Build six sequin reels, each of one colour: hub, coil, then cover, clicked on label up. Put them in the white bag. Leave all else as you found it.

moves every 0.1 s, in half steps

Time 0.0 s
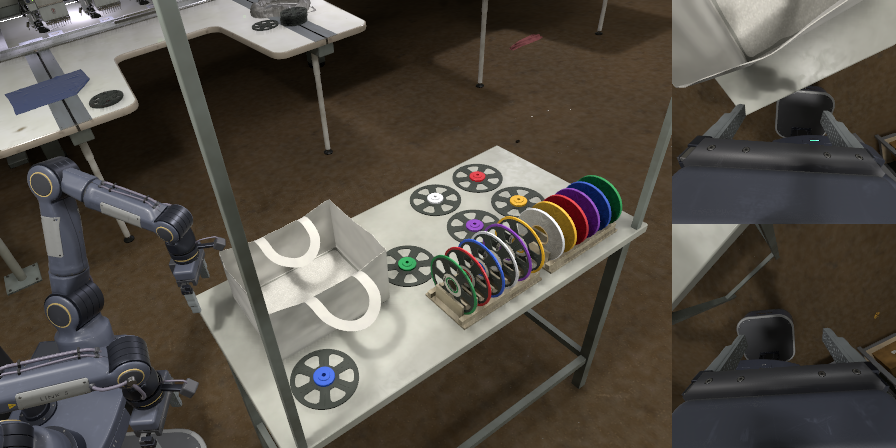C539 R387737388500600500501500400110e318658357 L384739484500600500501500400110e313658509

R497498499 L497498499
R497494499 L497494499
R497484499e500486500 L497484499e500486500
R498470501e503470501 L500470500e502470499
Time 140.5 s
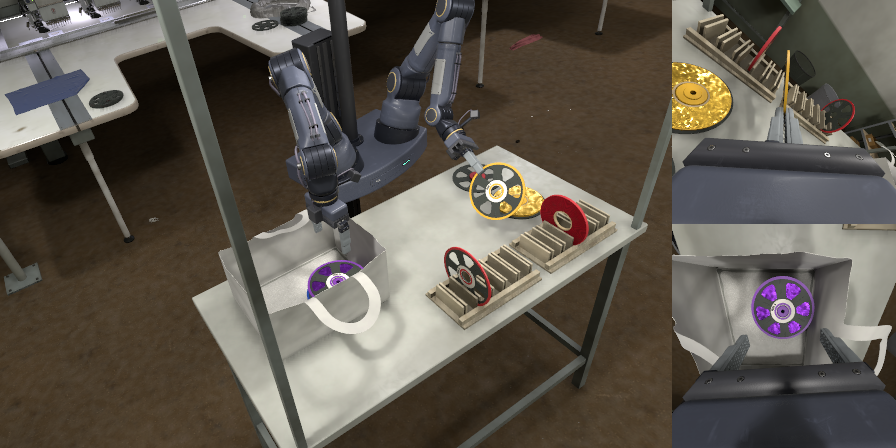C539 R470715498500600500562500421103e453633571 L580728573541540418445439443002e572634653

R501484502 L521516563481490532500
L530520555482490531500
L540528545484490533500
R499498503 L550530539482490534500
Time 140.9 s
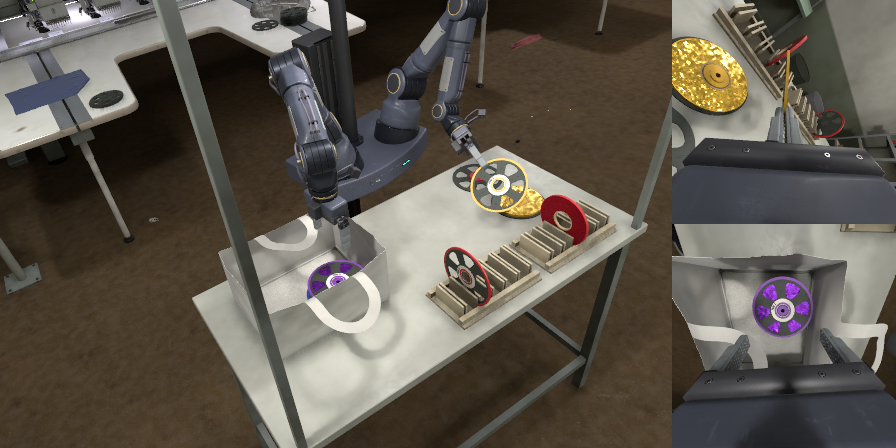C539 R471713497500600501562500421103e453633571 L585731583538539416463423448002e582637660

L553534536482490534500
L555534535482490534500
L552532535482490534500
L551532533482490531500
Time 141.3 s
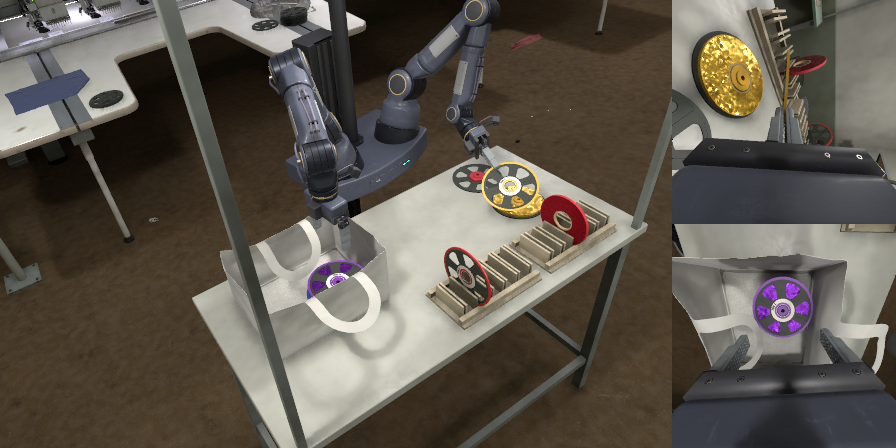C539 R471713498500600501562500421103e453633571 L597739591534537414490410457002e595645667

L550530531484490530500
L542526527486492526500
L531518520489494519500
L515510512492498510500
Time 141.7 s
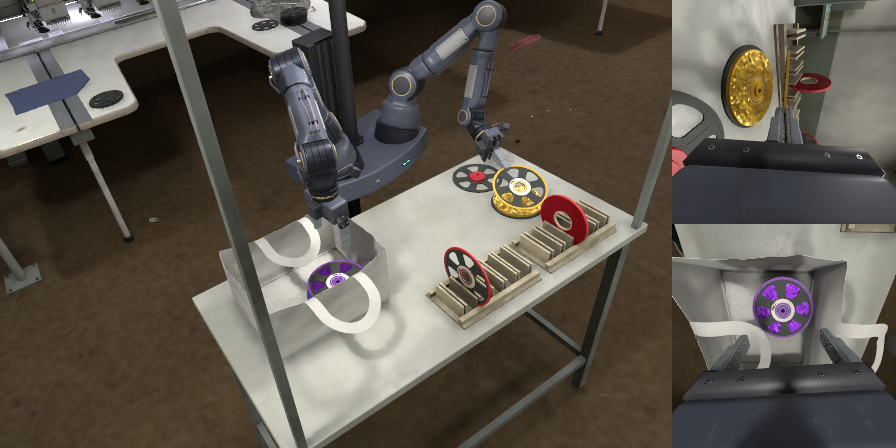C539 R471713498500600500562500421103e453633571 L606745596533535412510406467002e602652675

L506504506
hold
hold
hold
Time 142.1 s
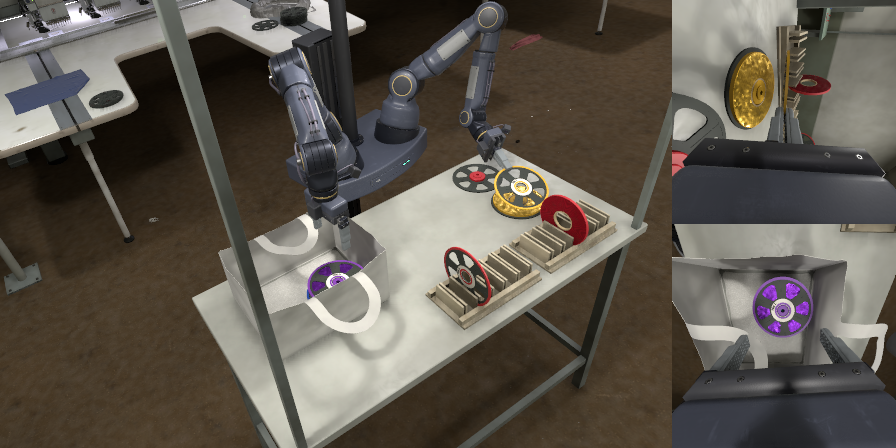C539 R471713498500600500562500421103e453633571 L607745597532534412511406468002e603653676

hold
hold
hold
R501498504 L498496501
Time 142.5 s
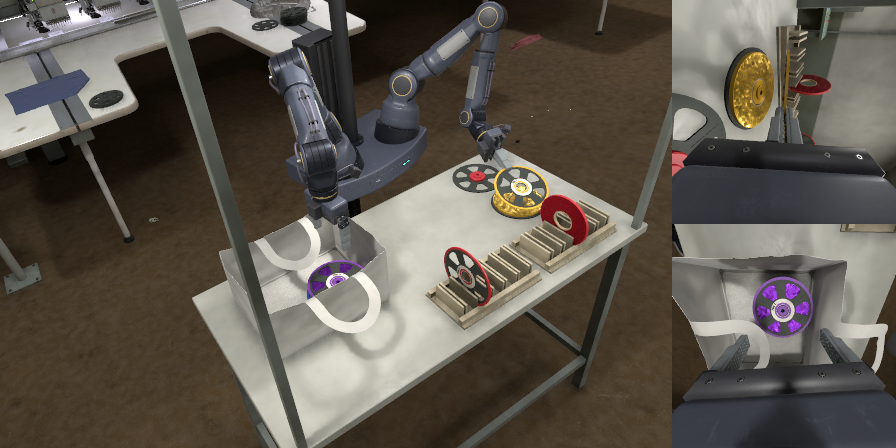C539 R471713498500600500562500421103e453633571 L607745597532534412511406468002e603653676

hold
L497498499
hold
hold
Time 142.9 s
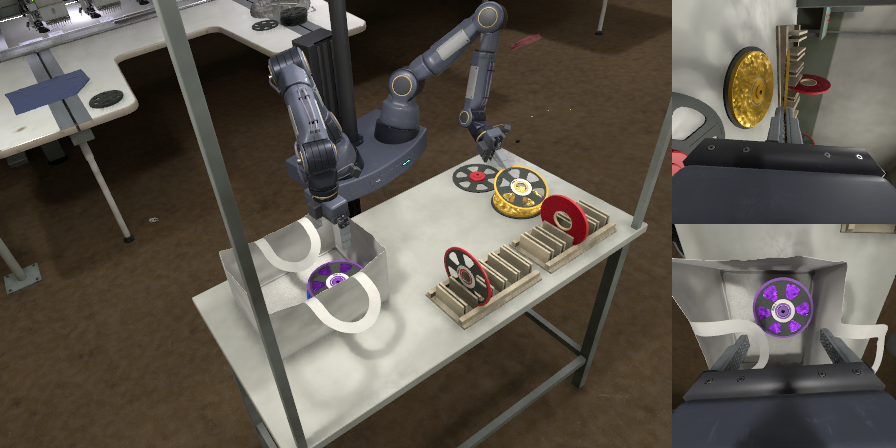C539 R471713498500600500562500421103e453633571 L607745597532534412511406468002e603653675

hold
hold
hold
hold
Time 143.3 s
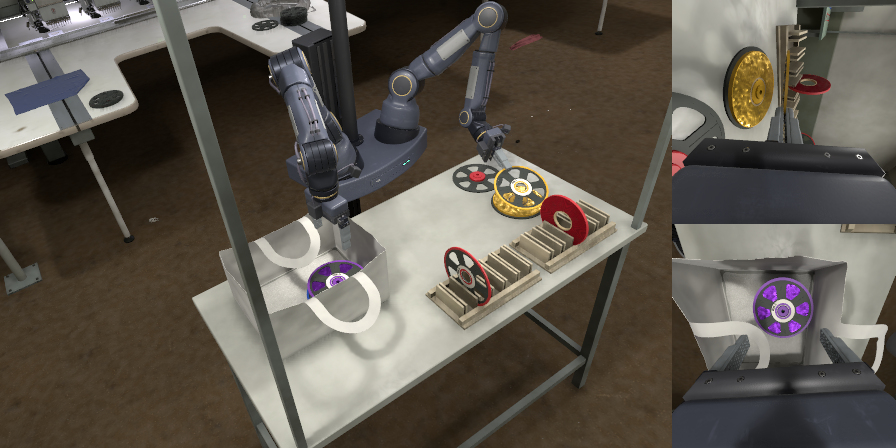C539 R471713498500600500562500421103e453633571 L607745597532534412511406468002e603653675

hold
L499506503
L499514503
L498522501
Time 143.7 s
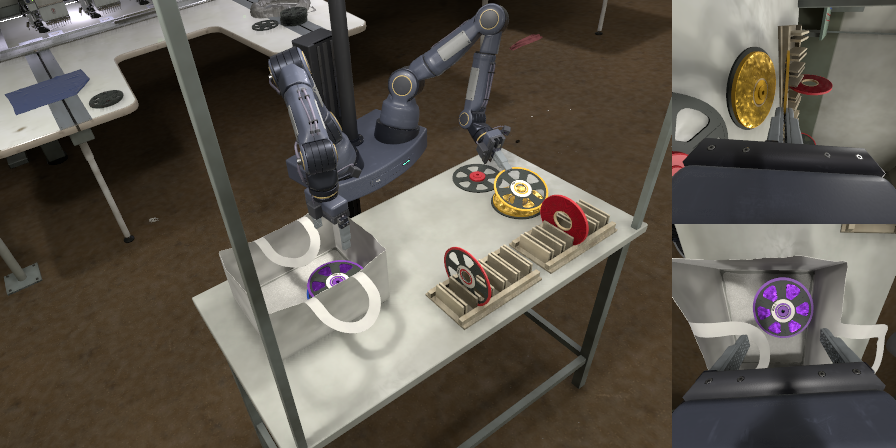C539 R471713498500600500562500421103e453633571 L607747597532534412511406468002e604655675

L498526501
L500520500
L499512503500498500540
L498506501501500502540
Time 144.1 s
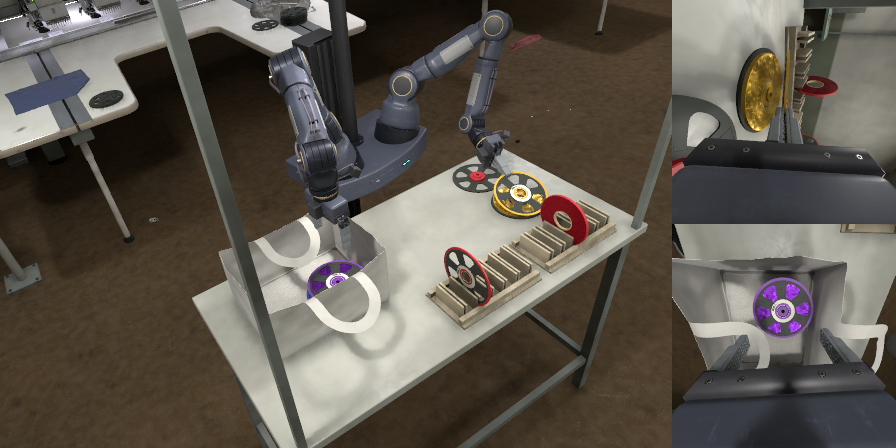C539 R471713498500600500562500421103e453633571 L607751597533534412512406468002e607659673

L498502501500500500540
L501500502500500500540
L499500503500500500540
L499498503500500500540
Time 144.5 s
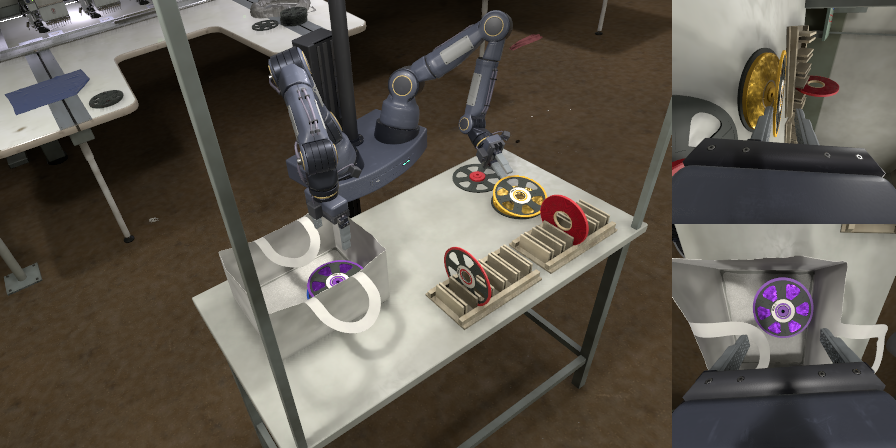C539 R471713498500600500562500421103e453633571 L607751597532534412512406468038e607659673

L498498501500500500540
L498498501500500500540
L498498501500500500540
L499498503500500500540
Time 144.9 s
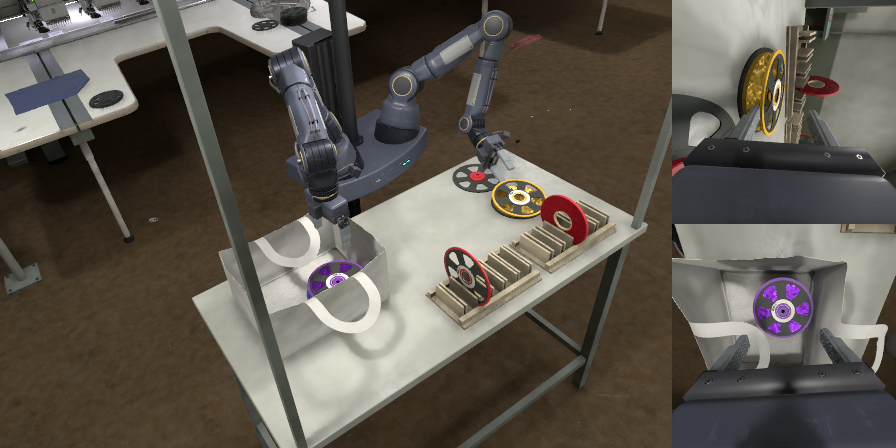C539 R471713498500600500562500421103e453633571 L607751597532535412512406467075e607659673

L498500501498500501540
L498500501498500501528
hold
hold
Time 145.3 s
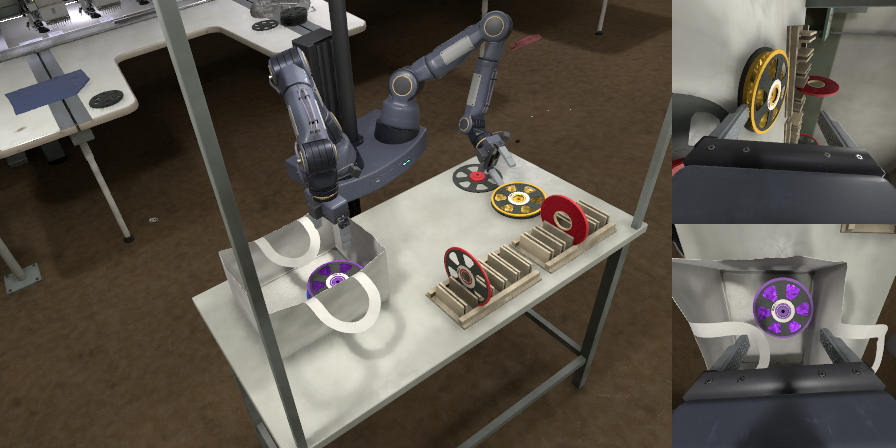C539 R471713498500600500562500421103e453633571 L607752597532534412512406468108e607660673

L499498503
hold
L497498507
L495496513
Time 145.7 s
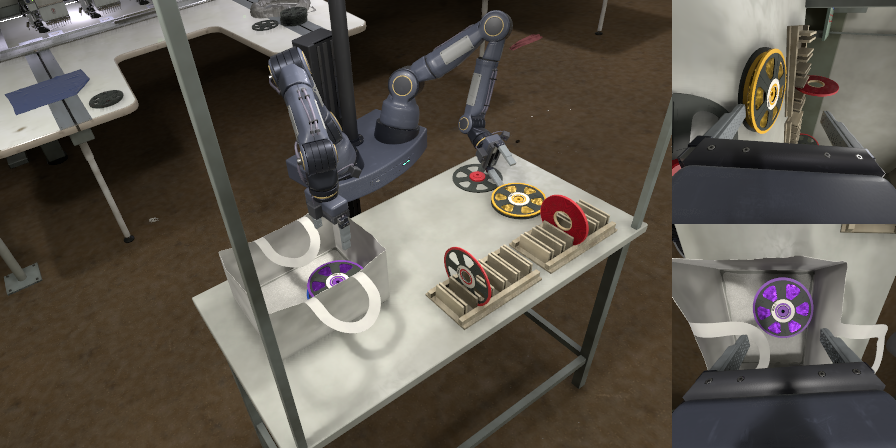C539 R471713498500600500562500421103e453633571 L607751597532534412512406468110e607660673

L492492520
L491476526501500497500
L492460524502500496460
L492444513505502489460
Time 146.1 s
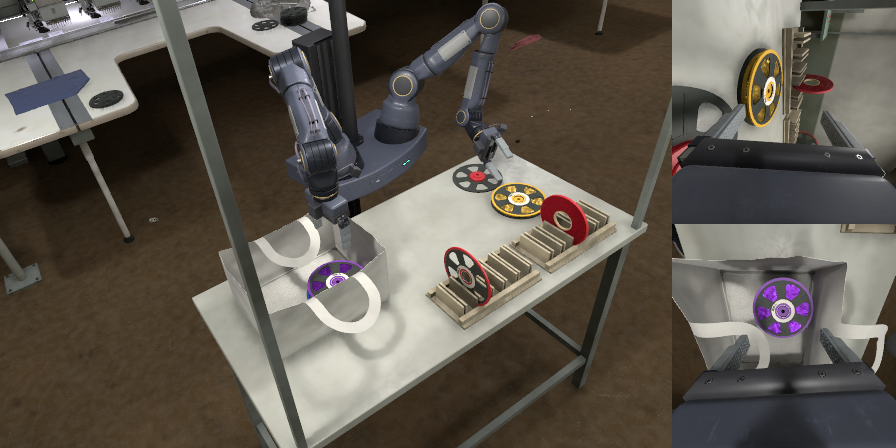C539 R471713498500600500562500421103e453633571 L605746602533535412510406467110e605655677

L493436500508506483460
L496434483512508475500
L499436474516510470460
L500440468516510467460
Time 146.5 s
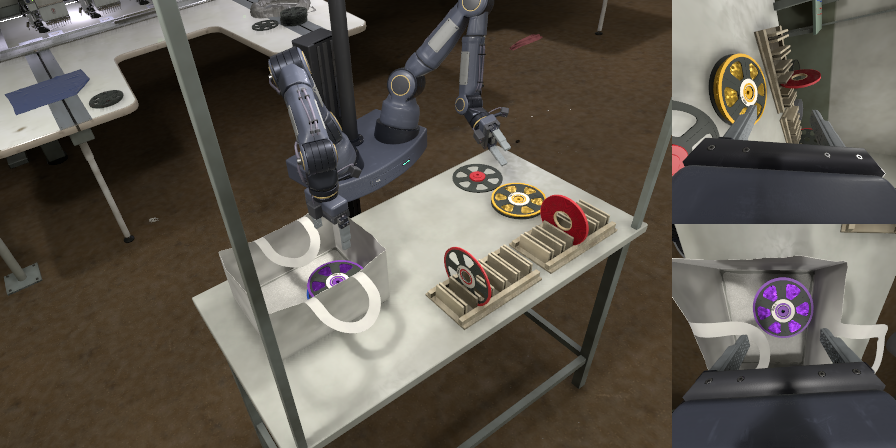C539 R471713498500600500562500421103e453633571 L604732598534537413490410458070e592641680

L500440468516510467460
L500442468516510467463
L502440467518510466500
L503444469518510466500
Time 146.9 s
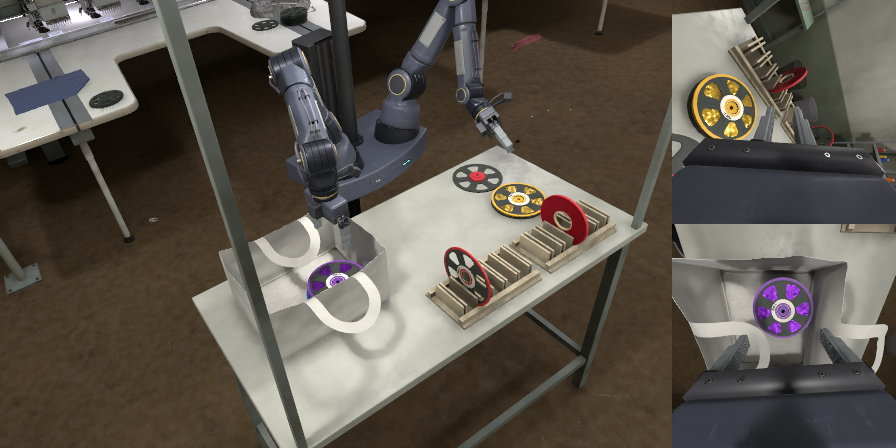C539 R471713498500600500562500421103e453633571 L605722592537538415470419450026e581632681

L504448466518510466500
L504468463516510467500
L506488459516510467500
L511514456518510466500
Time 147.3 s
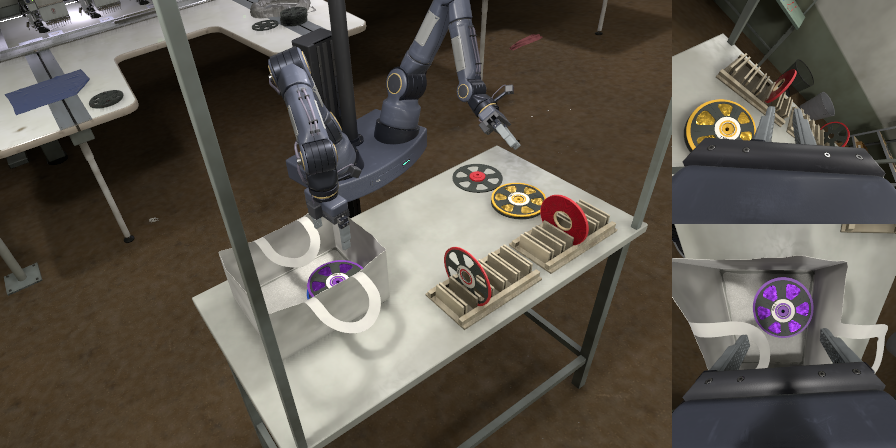C539 R471713498500600500562500421103e453633571 L606715582540540418445438443026e575629678

L514530452518510466500
L515538451516510467500
L515538451516510467500e501524412
L515540451517510464500e496526411
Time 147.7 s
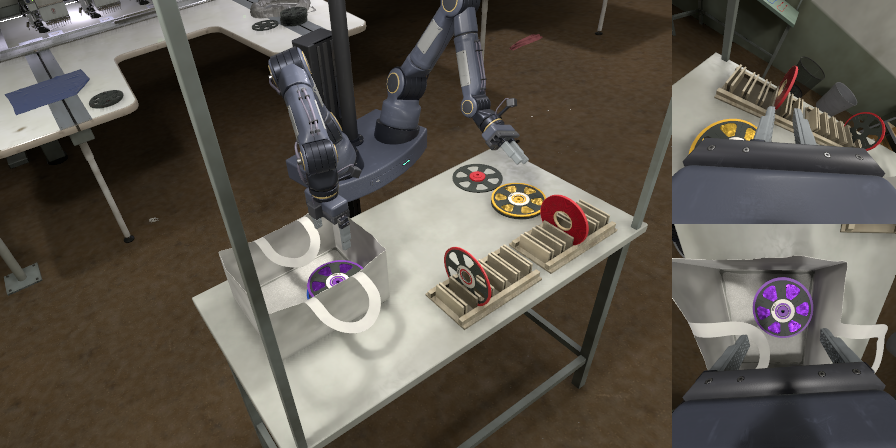C539 R471713498500600500562500421103e453633571 L609723571544540419429461442026e577633662

L515538451518510466500
L515540451518510466500
L515538451516510467500
L513536455516508470500
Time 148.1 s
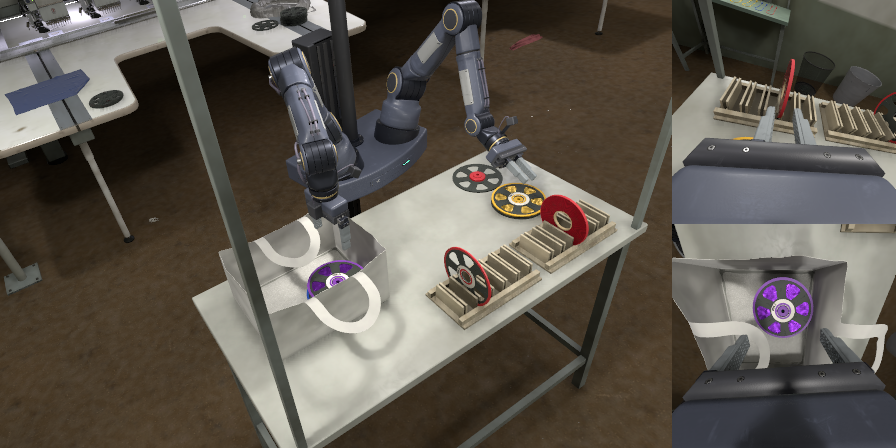C539 R471713498500600500562500421103e453633572 L612732560547539421418487444026e575640646

L512530461514508474500
L508520476509506482500
L507510488505502489500
L502502496501500494500
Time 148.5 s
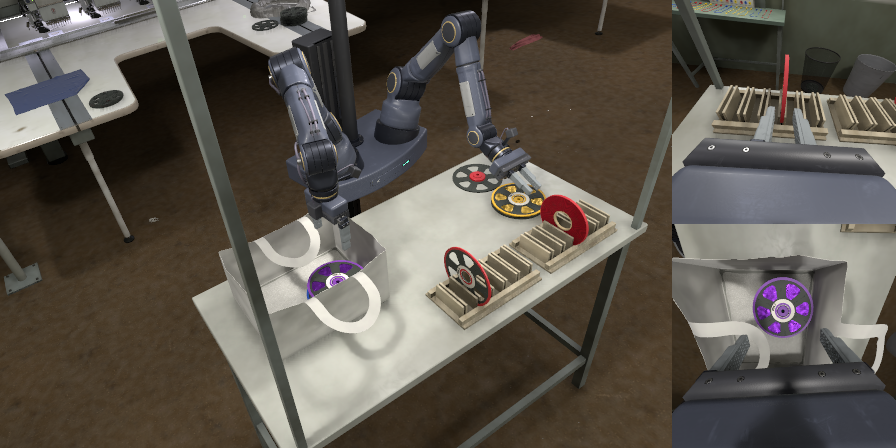C539 R471713498500600500562500421103e453633572 L614736555550537422415500447026e573644636

hold
hold
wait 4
L501500504
hold
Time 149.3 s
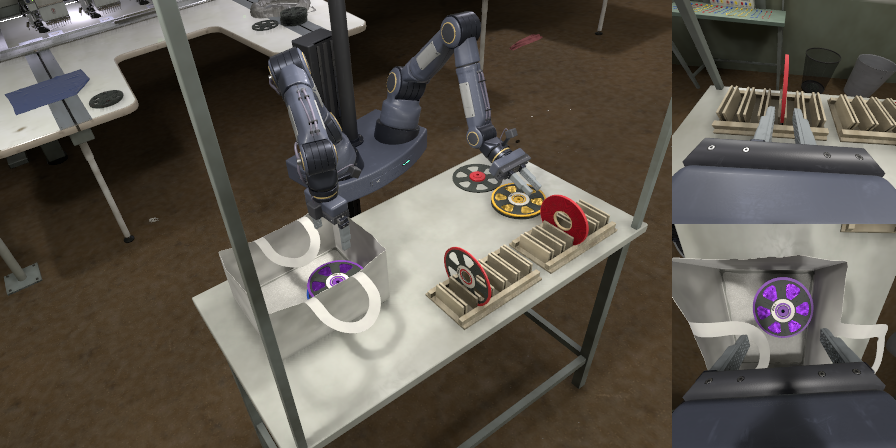C539 R471713498500600501562500421103e453633571 L614736555550537422416501446026e572645636

hold
hold
L507502493
L514508481
L522516468
